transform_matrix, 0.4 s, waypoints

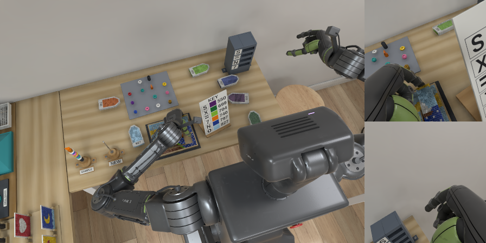R 450 -300 333, 58 49 -64, 65 -76 0, 47, tips 15 4 124, 15 89 126, 6 44 74, -10 40 66, -21 39 59. L 399 116 61, 0 -35 -94, -100 -2 1, 54, tips 15 0 125, 15 -93 126, 6 -45 63, -10 -43 56, -22 -42 51. Base. Camera -48 221 1044, 42 -9 -90, -28 -96 -4
right matrix: 0.489 0.648 0.584 0.450 0.420 -0.762 0.494 -0.300 0.765 0.003 -0.645 0.333; gripper: 0.047; thumb: 0.015 0.004 0.124; index: 0.015 0.089 0.126; middle: 0.006 0.044 0.074; ring: -0.010 0.040 0.066; little: -0.021 0.039 0.059
left matrix: 0.017 -1.000 0.000 0.399 -0.938 -0.016 -0.346 0.116 0.346 0.006 -0.938 0.061; gripper: 0.054; thumb: 0.015 0.000 0.125; index: 0.015 -0.093 0.126; middle: 0.006 -0.045 0.063; ring: -0.010 -0.043 0.056; little: -0.022 -0.042 0.051
base: 0.000 0.000 0.000

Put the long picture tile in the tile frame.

right matrix: 0.489 0.647 0.585 0.449 0.420 -0.762 0.492 -0.300 0.764 0.005 -0.645 0.334
left matrix: -0.004 -1.000 -0.010 0.370 -0.937 0.007 -0.348 0.123 0.348 0.008 -0.937 0.045; gripper: 0.039; thumb: 0.015 -0.009 0.126; index: 0.015 -0.085 0.127; middle: 0.006 -0.044 0.063; little: -0.021 -0.041 0.052
